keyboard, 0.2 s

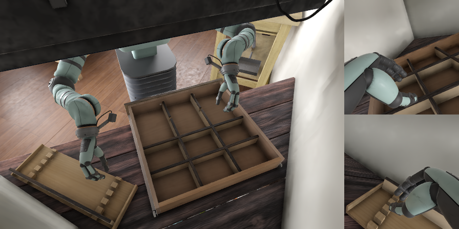R -226 532 227, 38 87 -32, -25 -24 -94, 15, tips 13 25 105, 18 53 106, 3 53 106. L 166 497 457, -34 87 -35, -42 19 89, 35, tips 13 -15 105, 18 -63 106, 4 -63 105. Base. Camera 1452, -3 76 65, 100 3 0

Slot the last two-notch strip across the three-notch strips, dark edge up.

R> a43 f1 s12 e4 L> a7 r4 w19
